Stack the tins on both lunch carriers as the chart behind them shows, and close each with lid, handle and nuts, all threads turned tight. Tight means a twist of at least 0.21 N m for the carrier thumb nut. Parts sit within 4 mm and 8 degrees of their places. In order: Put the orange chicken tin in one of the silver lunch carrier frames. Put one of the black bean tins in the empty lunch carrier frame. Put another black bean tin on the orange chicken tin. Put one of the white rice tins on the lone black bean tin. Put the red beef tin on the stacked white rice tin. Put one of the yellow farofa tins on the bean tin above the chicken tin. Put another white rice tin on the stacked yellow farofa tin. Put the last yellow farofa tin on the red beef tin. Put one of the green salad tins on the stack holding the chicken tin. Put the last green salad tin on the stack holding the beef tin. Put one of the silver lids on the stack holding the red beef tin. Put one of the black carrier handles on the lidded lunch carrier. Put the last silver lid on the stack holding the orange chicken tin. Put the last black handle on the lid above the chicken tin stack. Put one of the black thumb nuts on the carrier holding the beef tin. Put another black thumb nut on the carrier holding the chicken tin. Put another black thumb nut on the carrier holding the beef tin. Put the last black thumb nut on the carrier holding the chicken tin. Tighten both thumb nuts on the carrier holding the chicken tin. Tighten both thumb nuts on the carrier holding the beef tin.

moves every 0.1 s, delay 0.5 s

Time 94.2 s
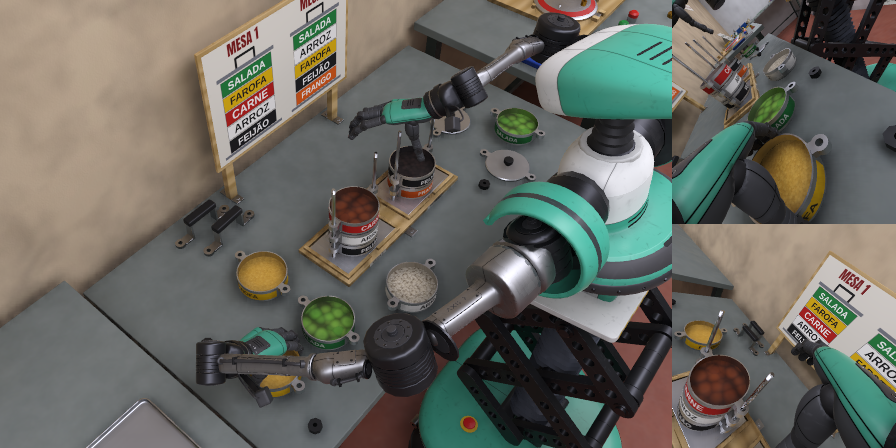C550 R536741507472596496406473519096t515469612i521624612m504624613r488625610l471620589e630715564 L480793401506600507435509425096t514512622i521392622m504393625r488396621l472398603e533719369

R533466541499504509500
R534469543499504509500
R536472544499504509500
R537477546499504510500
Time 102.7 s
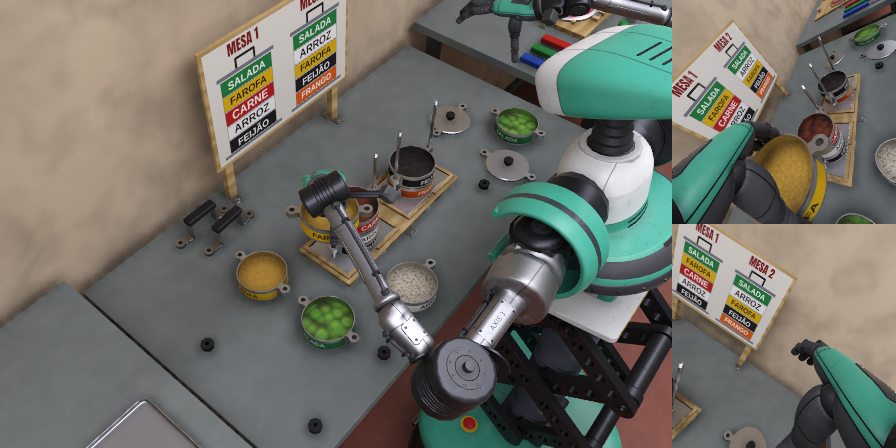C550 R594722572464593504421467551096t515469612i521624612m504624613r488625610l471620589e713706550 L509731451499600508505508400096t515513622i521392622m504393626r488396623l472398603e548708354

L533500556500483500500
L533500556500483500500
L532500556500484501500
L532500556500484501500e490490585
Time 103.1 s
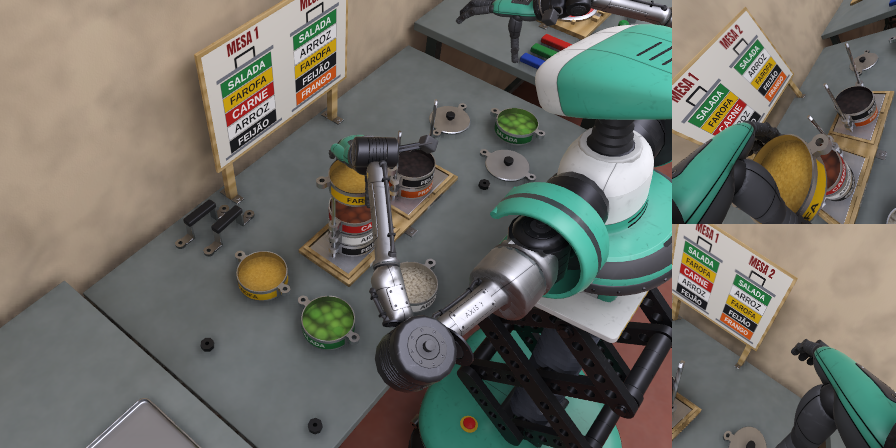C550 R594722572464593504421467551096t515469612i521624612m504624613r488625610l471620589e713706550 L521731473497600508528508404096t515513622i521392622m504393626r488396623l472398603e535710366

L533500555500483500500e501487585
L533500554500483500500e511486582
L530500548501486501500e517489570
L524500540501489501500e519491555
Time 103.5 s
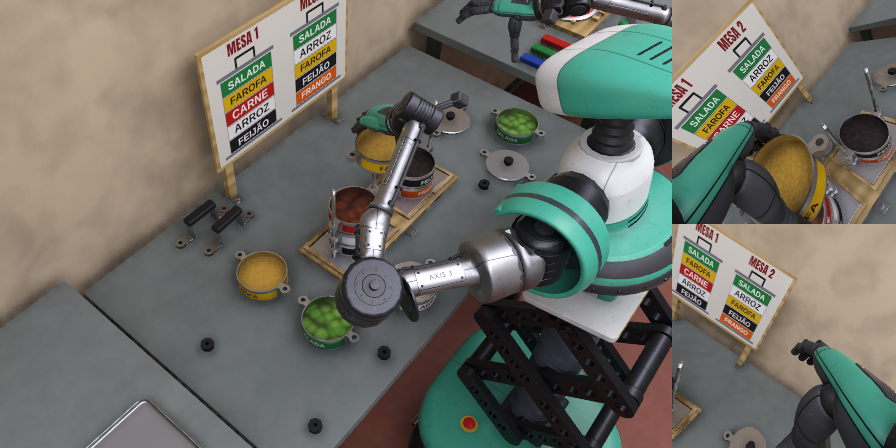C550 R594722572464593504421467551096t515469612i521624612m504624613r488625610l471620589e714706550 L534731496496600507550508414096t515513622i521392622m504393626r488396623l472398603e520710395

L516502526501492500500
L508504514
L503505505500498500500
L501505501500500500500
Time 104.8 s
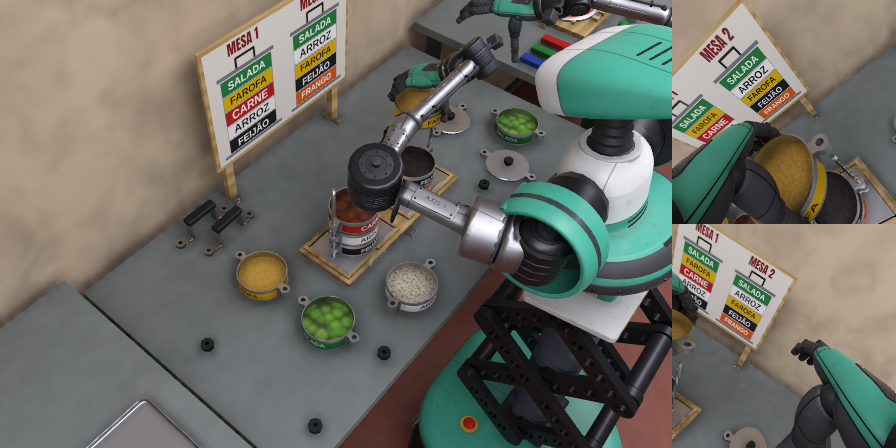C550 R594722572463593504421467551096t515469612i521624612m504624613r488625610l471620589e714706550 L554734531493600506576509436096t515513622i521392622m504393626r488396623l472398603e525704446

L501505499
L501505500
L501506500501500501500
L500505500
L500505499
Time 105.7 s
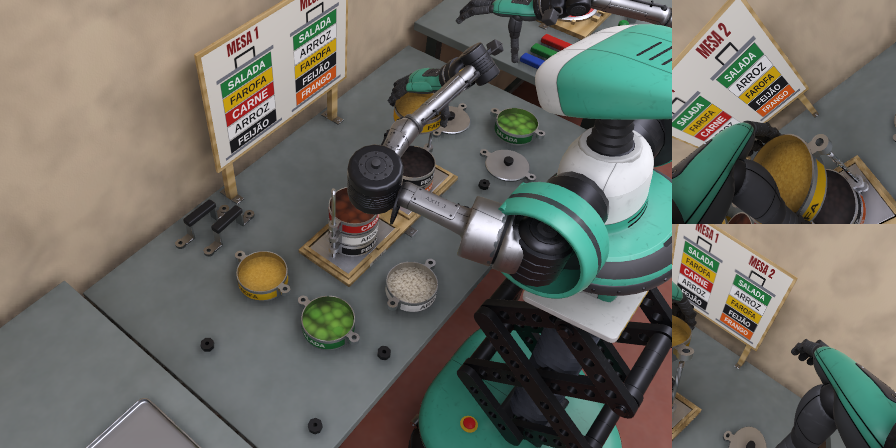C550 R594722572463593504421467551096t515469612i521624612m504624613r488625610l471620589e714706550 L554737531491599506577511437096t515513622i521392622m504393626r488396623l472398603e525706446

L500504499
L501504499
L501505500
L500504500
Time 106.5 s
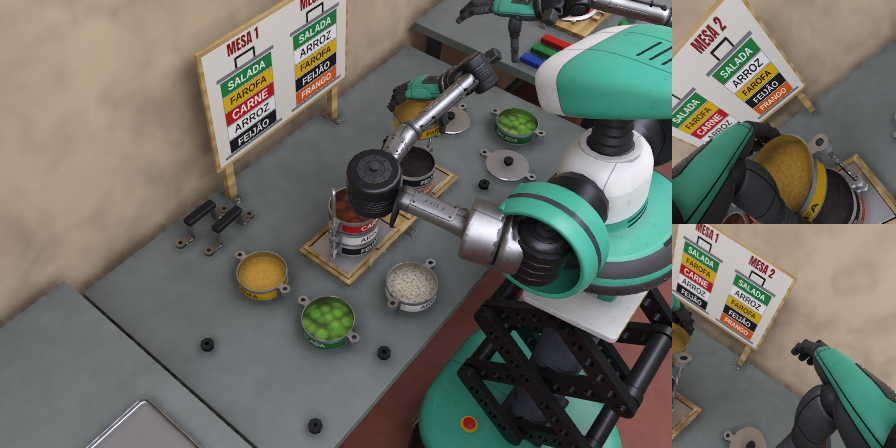C550 R594722572463593504421467551096t515469612i521624612m504624613r488625610l471620589e714706550 L554742531491599507577511437096t515513622i521392622m504393626r488396623l472398603e525708446

L500508500
L500518500e500506500
L500532499e499511498
L499541500e499516498
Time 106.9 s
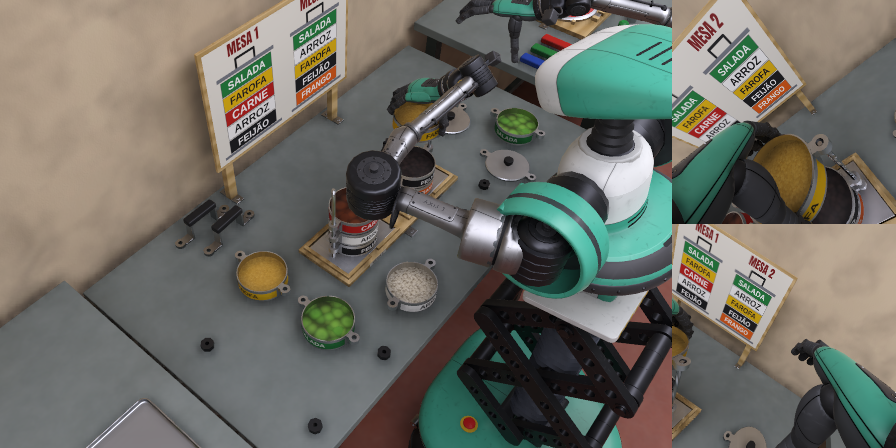C550 R594722572463593504421467551096t515469612i521624612m504624613r488625610l471620589e714706550 L554743531491599506577511437096t515513622i521392622m504393626r488396623l472398603e525709446

L500545500e500520498
L500542499e501519499
L500532499e501514499
L500523499
L501513500
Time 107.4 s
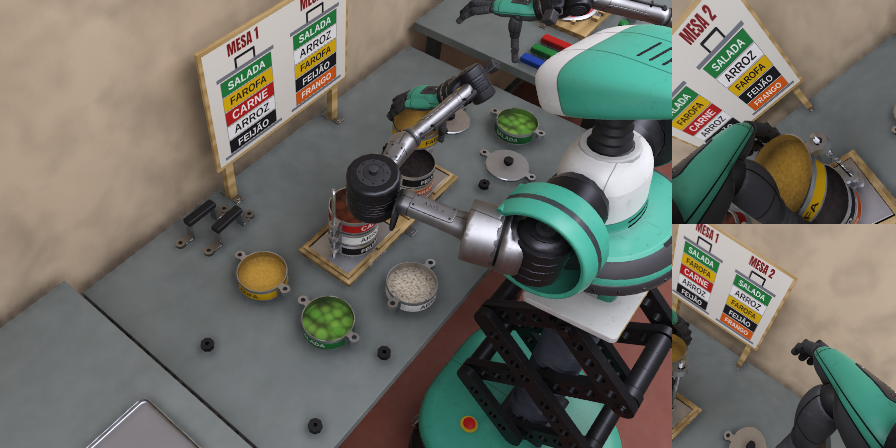C550 R594722572463593504421467551096t515469612i521624612m504624613r488625610l471620589e714706550 L554750531491599507577511437096t515513622i521392622m504393626r488396623l472398603e525711445

L501508500
hold
hold
Li498504501
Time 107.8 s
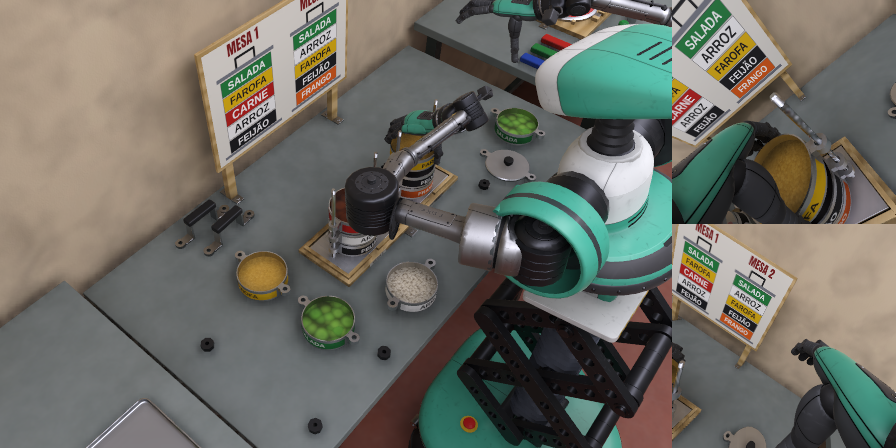C550 R594722572463593504421467551096t515469612i521624612m504624613r488625610l471620589e714706550 L554767531491599506577511437096t515513622i521392622m504393626r488396623l472398603e525719445

hold
hold
L500499500
Lt500490502
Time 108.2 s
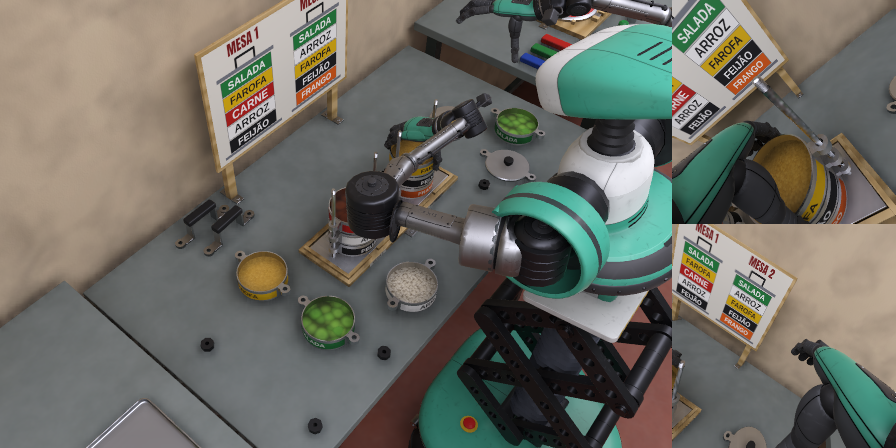C550 R594722572463593504421467551096t515469612i521624612m504624613r488625610l471620589e714706550 L554770531490599507577512437096t514513622i521392622m504393626r488395622l472398603e525720445

hold
hold
hold
L500500500t499493502i499503501m501507501r501504501
Lt499498500i500501500m500502500r500501500
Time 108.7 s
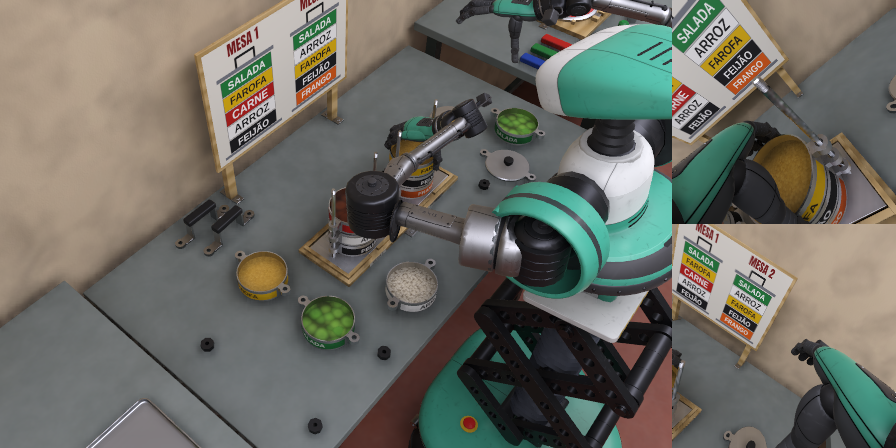C550 R594722572463593504421467551096t515469612i521624612m504624613r488625610l471620589e714706550 L554770531491599506577511437096t514513622i520393622m504393626r488396622l472398603e525720445

Lt500501500i500499500m500499500r500499500
Lt500501499i500498499m500498499r500498499l500499499
Lt500502499i500498499m500498499r500498499l500498499
Li500497498m500498498r500497498l500497498
Lt500505498i500493495m500492495r500491495l500494496
Lt503512494i500486490m500486490r500485491l499484488
Lt500512494i500487492m500487491r500489493
Lt499509495i500493496r500491494l499489491
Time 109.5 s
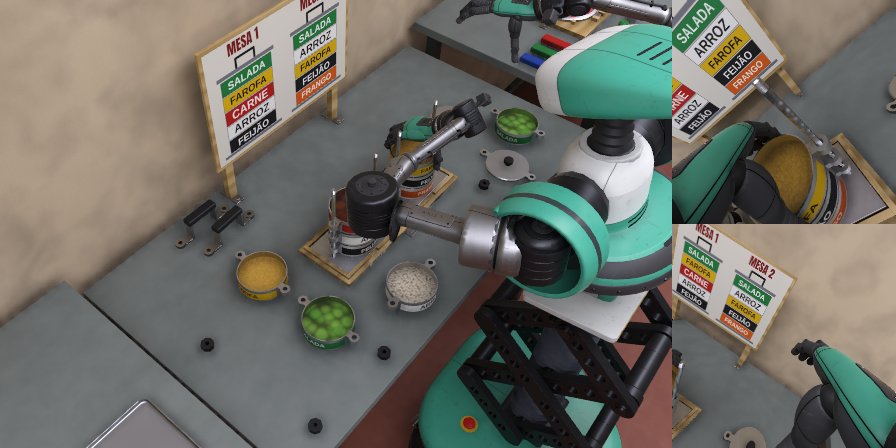C550 R594722572463593504421467551096t515469612i521624612m504624613r488625610l471620589e714706550 L554770531491599506577511437096t515515621i520391621m504392625r487394622l472398604e525720445

Lt498504496r500495496l499496496
Lt500502498l499496496
hold
Lm500500499
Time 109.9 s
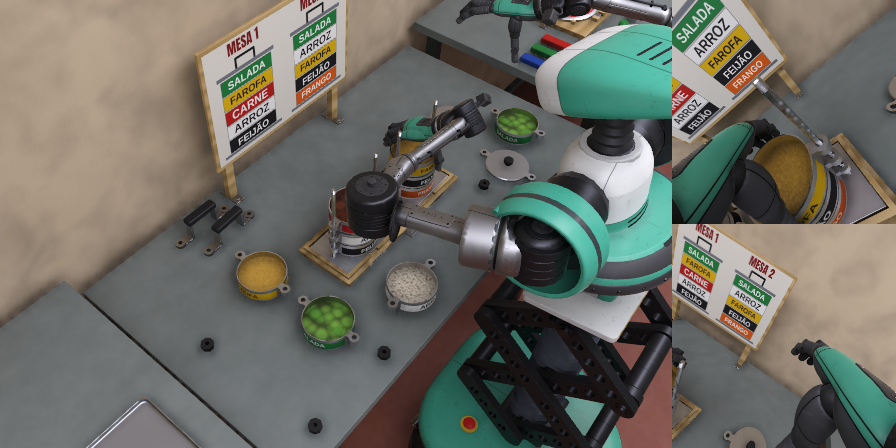C550 R594722572463593504421467551096t515469612i521624612m504624613r488625610l471620589e714706550 L554770531491599506577511437096t516521618i520383616m504383620r487385617l472392600e525720445

L500498500
L500492499
L500482499
L500465499
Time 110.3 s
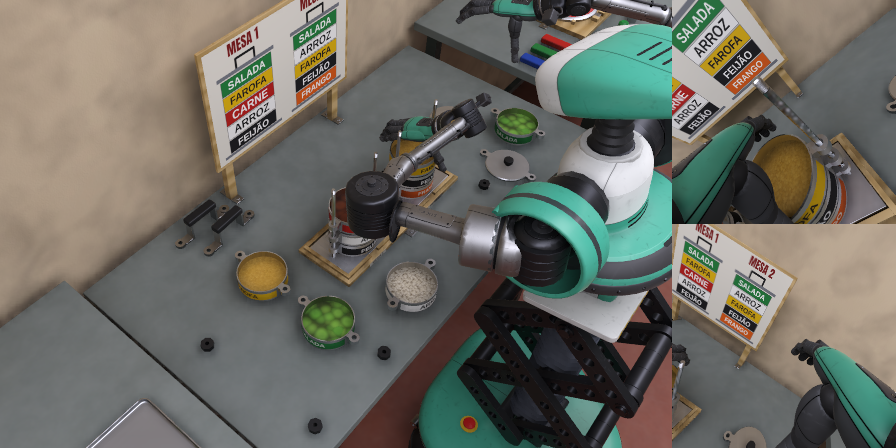C550 R594722572463593504421467551096t515469612i521624612m504624613r488625610l471620589e714706550 L554770531491599506577511437096t515530612i521376612m504375614r487376610l471382592e525720445

L500451500e499477502
L500441500e500472502
L501440500e502472504
L501445500e503475504
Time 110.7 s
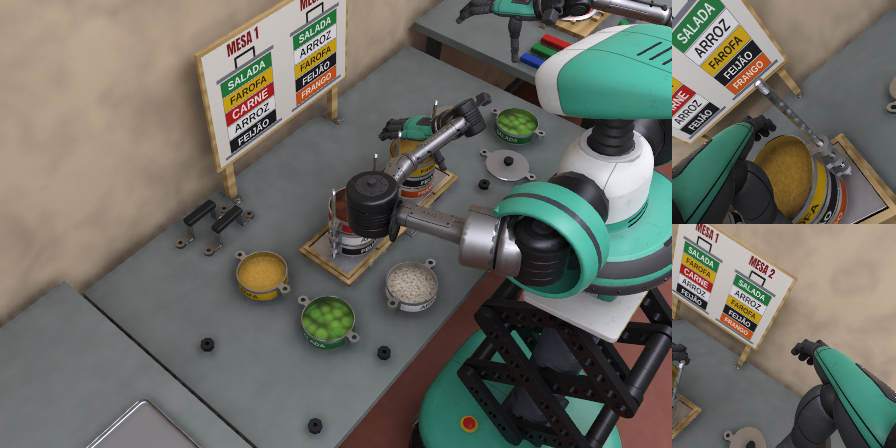C550 R594722572463593504421467551096t515469612i521624612m504624613r488625610l471620589e714706550 L554770531491599506577511437096t515530612i521376612m504376613r487375610l470379588e525720445

L500456500e503479503
L500468501
L500480500
L500491500
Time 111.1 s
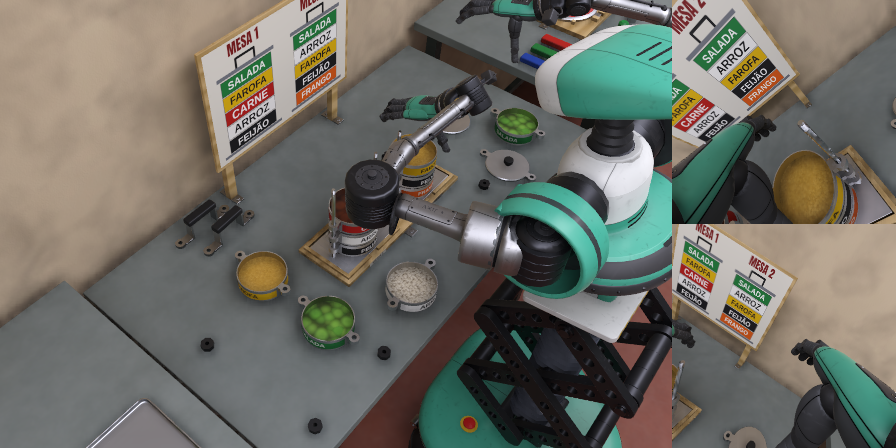C550 R594722572463593504421467551096t515469612i521624612m504624613r488625610l471620589e714706550 L554752531491599507577511437096t515530612i521376612m504376613r487375610l470379588e525712445

hold
hold
hold
hold
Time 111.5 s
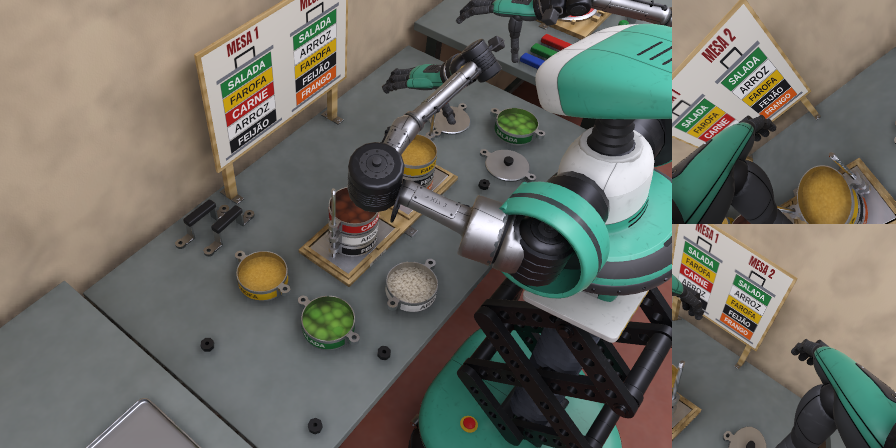C550 R594722572463593504421467551096t515469612i521624612m504624613r488625610l471620589e714706550 L554733531491599507577511437096t515530612i521376612m504375613r487375610l470379588e526704446

B500501500
B499508500
B497520500
R499499498 B495533500
B493544500
B492551500
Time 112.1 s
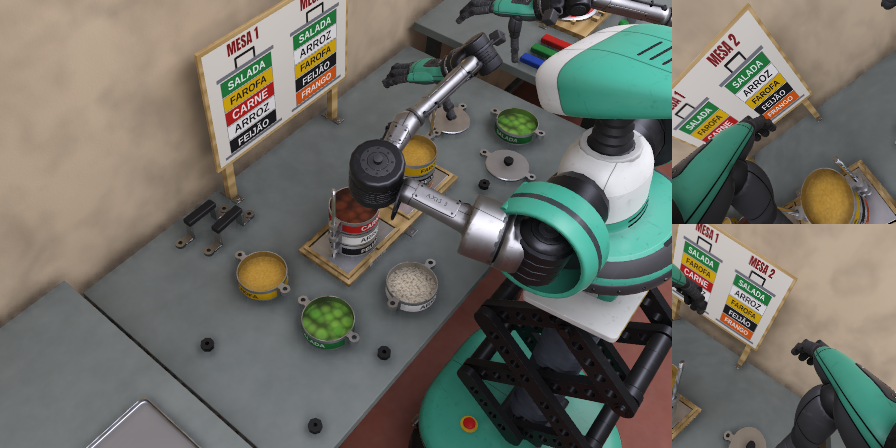C550 R594722572463593504421467551096t515469612i521624612m504624613r488625610l471620589e714706550 L554731531491599507577511437096t515530612i521376612m504375613r487375610l470379588e526703446

R499499497500500500500 B491554499
B491552499
B492546500
B494537500
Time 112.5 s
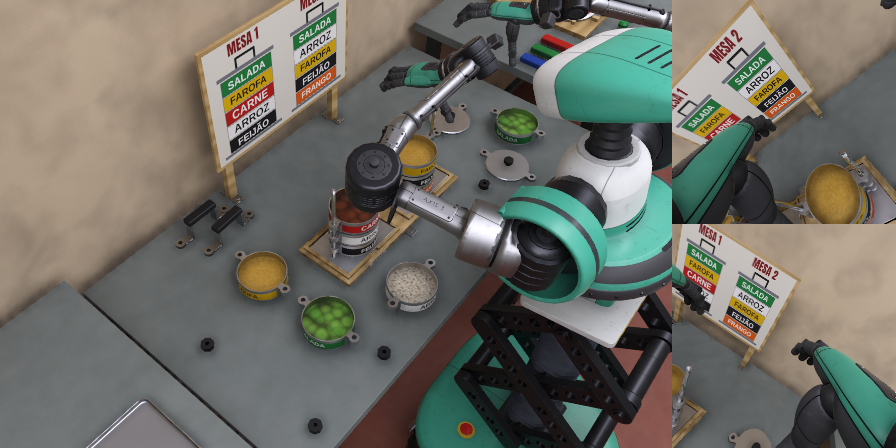C550 R591723568463593503421467552096t515469612i521624612m504624613r488625610l471620589e710706544 L552731526491599506577511437096t515530612i521376612m504375613r487375610l470379588e522703441

B497525500
hold
hold
hold
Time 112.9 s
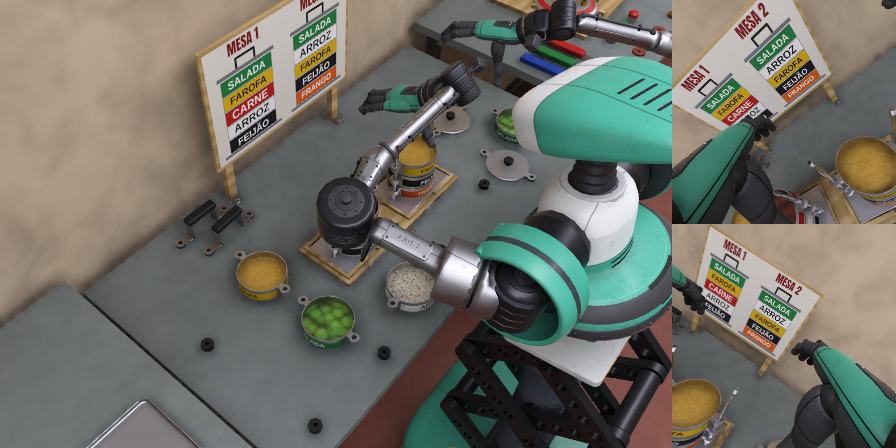C550 R580722548463593503421467552096t515469612i521624612m504624613r488625610l471620589e700706525 L540731507491599507577511437096t515530612i521376612m504375613r487375610l470379588e512703422

hold
hold
R498498497
hold
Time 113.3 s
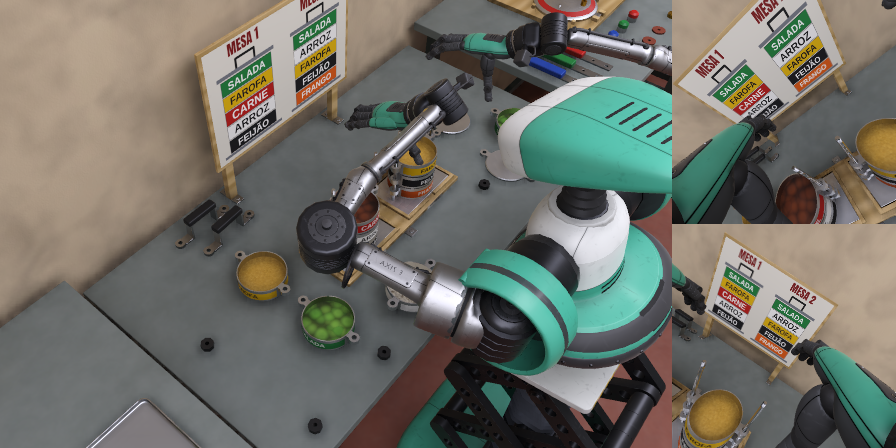C550 R573722538463593504421467551096t515469612i521624612m504624613r488625610l471620589e694706516 L534731496491599507577511437096t515530612i521376612m504375613r487375610l470379588e506703413

hold
hold
hold
hold
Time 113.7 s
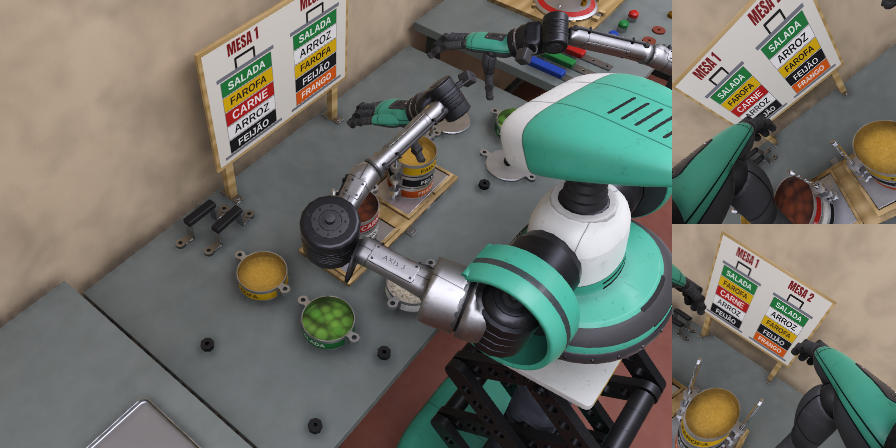C550 R575722539463593503421467552096t515469612i521624612m504624613r488625610l471620589e694706516 L535731498491599506577511437096t515530612i521376612m504375613r487375610l470379588e506703413

L493503495500504500500
R499500498 L486507491500509500500
R494500491 L473513483500516499500
R487499481500501498500 L463518477500523499500
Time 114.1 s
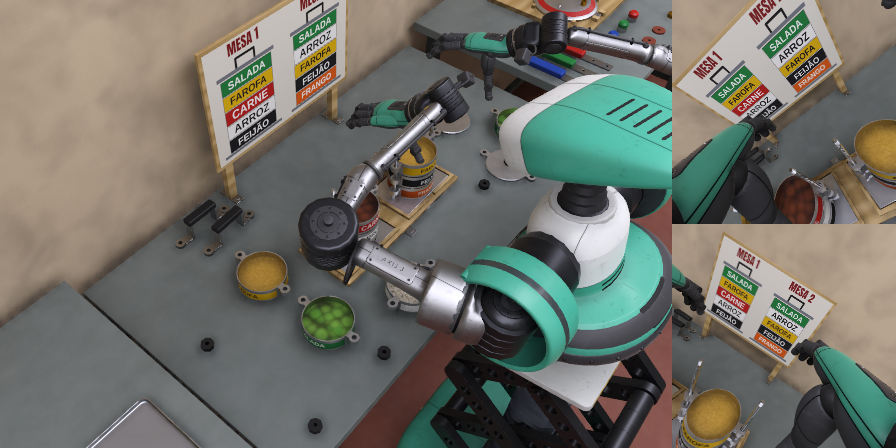C550 R574722539463593503421467552096t515469612i521624612m504624613r488625610l471620589e694706516 L535731498491599506577511437096t515530612i521376612m504375613r487375610l470379588e506703413

R476499465500502497500 L456522472500527499500
R468499453500502496500 L454522471501528499500e491519426
R463500446500502496500 L454523472501528499500e499515433
R463500445500502496500 L454523473500528499500e504512443
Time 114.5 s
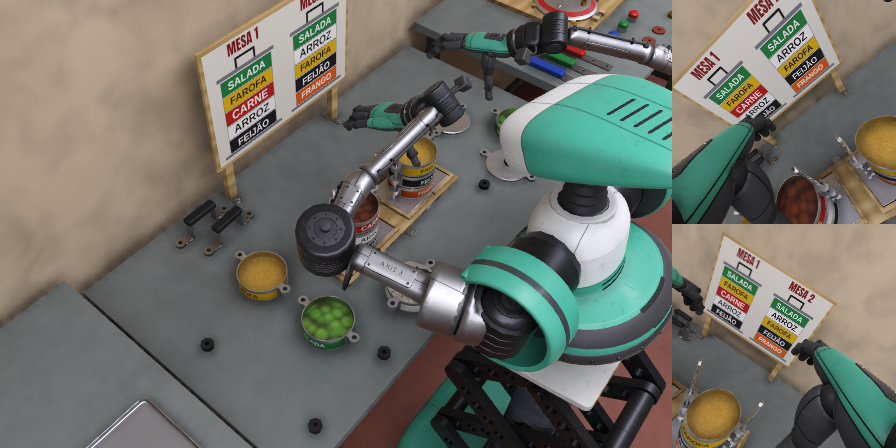C550 R574722539463593503421467552096t515469612i521624612m504624613r488625610l471620589e694706516 L532732496491599507573511433096t515530612i521376612m504375613r487375610l470379588e504704409

R463502444500503496500 L455525473500529500500
R465507443500503495500e407501519 L455526473500529500500
R469515443500502495500 L456528474501528500500
R475523443500502494500 L457529475501528500500
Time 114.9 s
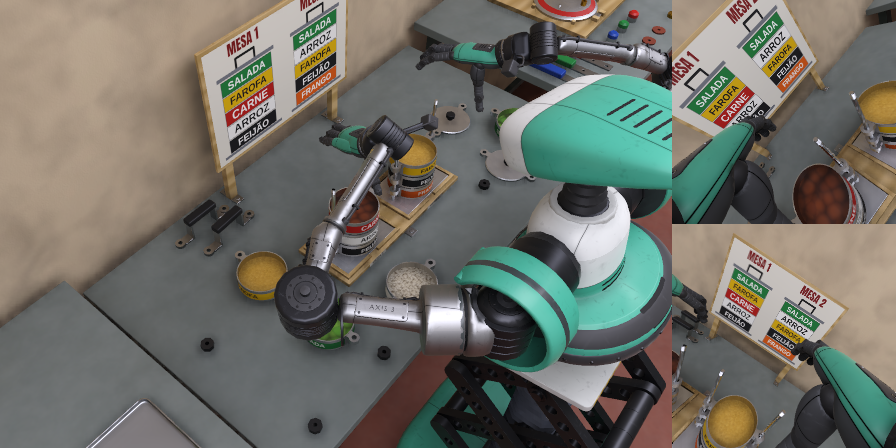C550 R566722527467594504421470553096t515469612i521624612m504624613r488625610l471620589e683708525 L516740486495599509546510412096t515530612i521376612m504375613r487375610l470379588e498713383

R483533445500502495500 L460531476500529500500
R490540449500502495500 L462534477500529501500
R497548454499502495500e452508484 L463536478500529501500
R502551458499502495500e460500484 L464537479500528501500
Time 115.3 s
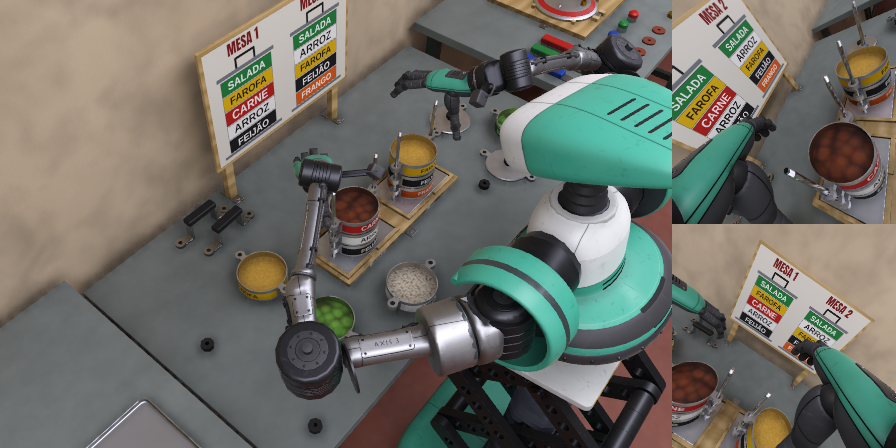C550 R551723504472596504421475556096t515469612i521624612m504624613r488625610l471620589e649712538 L499751475499600509508509401096t515530612i521376612m504375613r487375610l470379588e500718364

R505554461500502495500e463494483 L469535482499525501500
R507554462499502495500e462492479 L475532485499521501500
R507555462499502495500e460491475 L484525490500513501500
R507554463499502495500e460502471 L493517495500506501500
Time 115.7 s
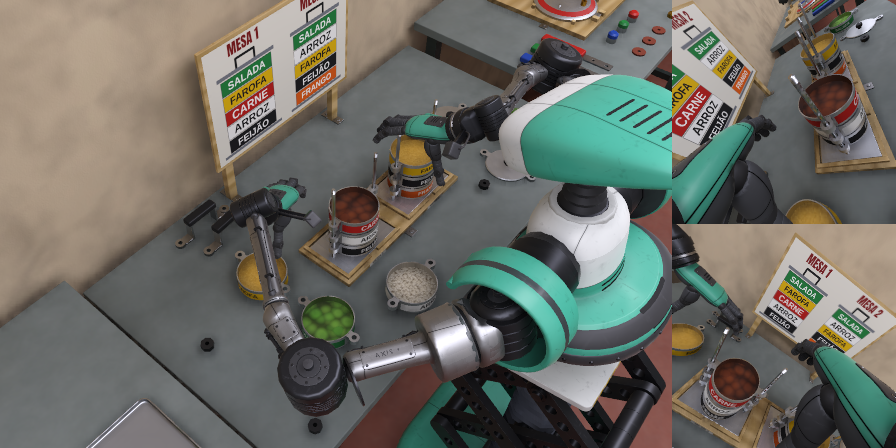C550 R544736483480598506422480559096t515469612i521624612m504624613r488625610l471620589e620714535 L482763465503600509470510405096t515530612i521376612m504375613r487375610l470379588e501723362

R507550466499501496500e466515471 L498508499
R507544471499501496500e474524474
R504532482
R502522491 L501499500
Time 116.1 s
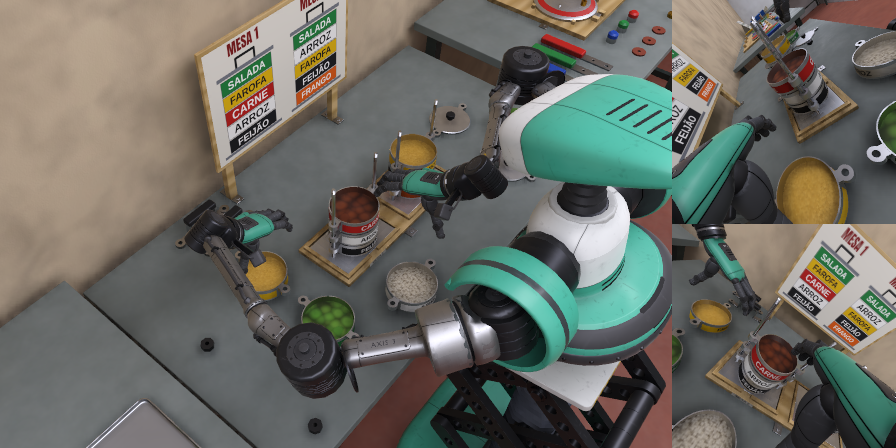C550 R545757466487599506422486561096t515469612i521624612m504624613r488625610l471620589e604713528 L470777458506600507439509421096t515530612i521376612m504375613r487375610l470379588e500728373

R501511497
R500503499500500500500
hold
hold
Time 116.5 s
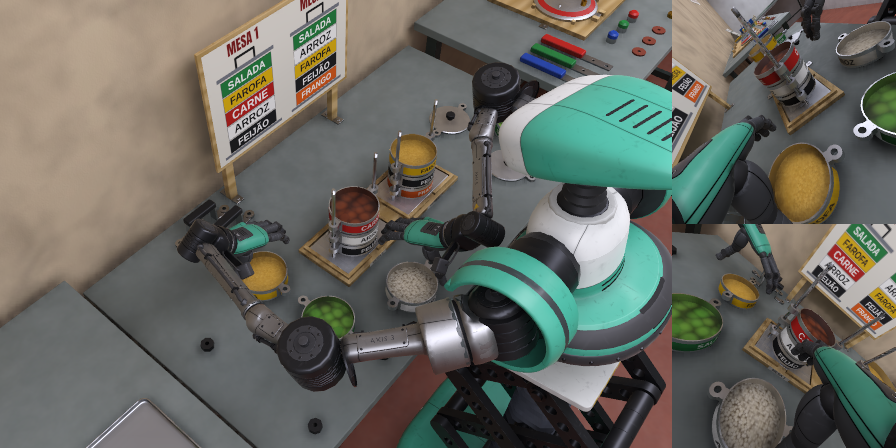C550 R548778453492600506423490563096t515469612i521624612m504624613r488625610l471620589e590717516 L468782456506600507435509425096t515530612i521376612m504375613r487375610l470379588e500730375

hold
R501506500 L500506499
R501514499 L501514499500501500500
R501523497 L502523498
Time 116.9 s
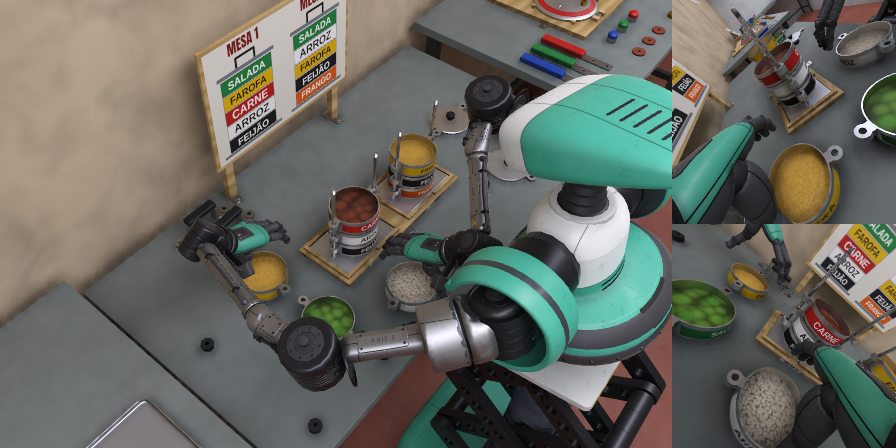C550 R549784451493600506423491563096t515469612i521624612m504624613r488625610l471620589e588720514 L468782456506600507435509425096t515530612i521376612m504375613r487375610l470379588e500730375

R500526497e497511494 L502526498
R501523498e498508495 L501522498
R501515500e499505497 L500515500
R501507500 L500507500
hold
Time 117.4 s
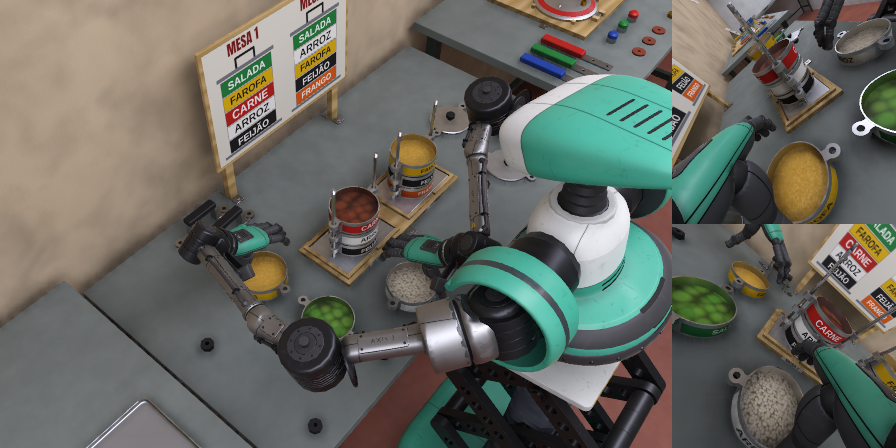C550 R549786451493600506423491563096t515469612i521624612m504624613r488625610l471620589e588722514 L468785456506600507435509425096t515530612i521376612m504375613r487375610l470379588e500731375

hold
hold
R500499500t500503502i500498502m500497502r500498502l501497503 Lt500497502i501502502m500502502r500503502l501503503
Rt500505503i500495504m500495504r500495504l501495505 Lt500495503i501504504m500505504r500505504l501505505
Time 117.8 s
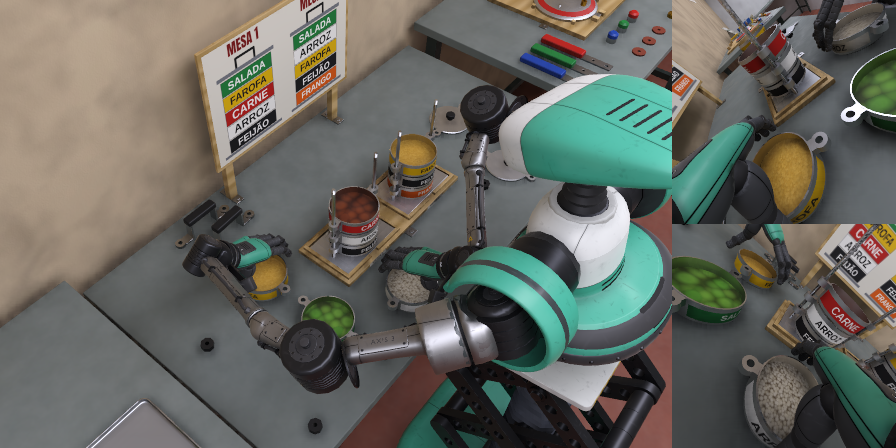C550 R549795450493600506423491563096t515469612i521624612m504624613r488625610l471620589e587725512 L468793456506600507434509425096t515530612i521376612m504375613r487375610l470379588e501734376

Ri500495504 Li500505504
Ri500494504m500495504r500495504l501495504 Li500506504m500505504r500504504l501504504
Ri500494504m500495504r500495503l500495504 Li500506504m500505503r500505504l500504504
Rt500502501i500495504m500495504r500495503l500495504 Lt500499501i500505504m500505504r500506504l500505504
Rt500503502i500500499m500494503r500495503l500495504 Lt500498501i500505503m500505503r500507504l500505504
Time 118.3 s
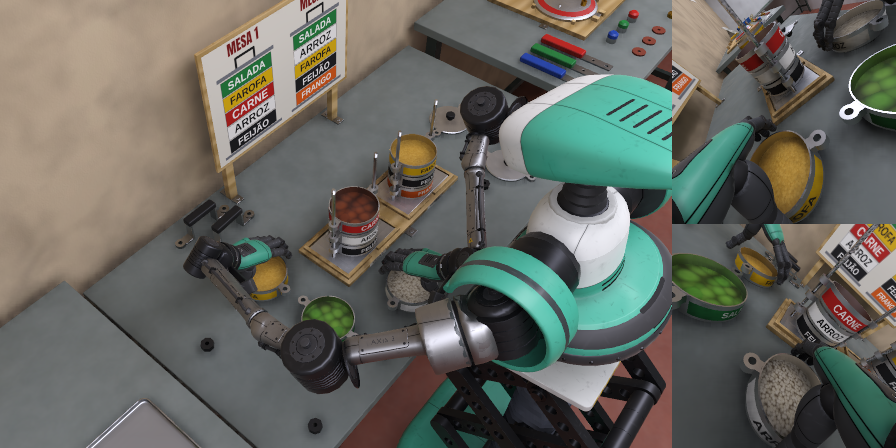C550 R549796450493600506423491563096t515471613i521623613m504623614r488623611l471619591e587726512 L468794455506600507434509425096t515529613i521377613m504377614r487377611l471381590e501734376

Rt500504502i500500499m500494503r500496503l500495504 Lt500496502i500501500m500505503r500506503l500504503
Rt500504503i500501499m500494503r500496503l500496503 L500500500t500496502m500506503r500506503l500504503
Rt500504503m500495503r500495503l500494504 Lt500496503m500505503r500505503l500505504
Rt500504502i500501499m500500499r500494503l500495503 Lt500496502m500500499r500505502l500506504
